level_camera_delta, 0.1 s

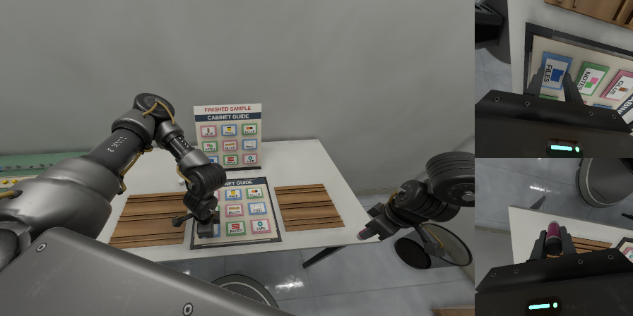R 417 534 174, 0 100 0, -87 -1 -48, 25. L -103 618 215, 0 100 -1, -8 1 100, 37. Base. Head 16 47. Camera 638, 0 73 68, 100 0 0

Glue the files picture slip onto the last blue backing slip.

R500500500500500500475 L500500500501500500512
